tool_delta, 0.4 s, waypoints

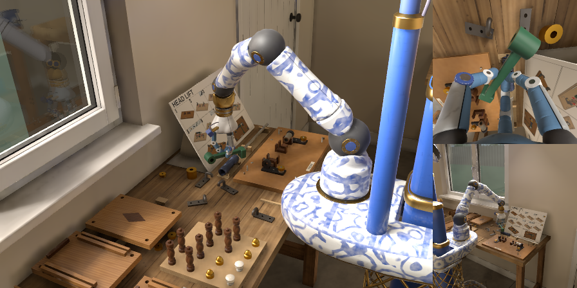R -6 791 1406, -2 100 0, -44 0 90, 7, tips 0 -21 146, 4 5 145, -6 5 144. Base. Camera 893, -2 47 88, 100 5 0

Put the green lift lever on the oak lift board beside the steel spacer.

R348496496501499551512t500525487i473482475m525484478 B500500500
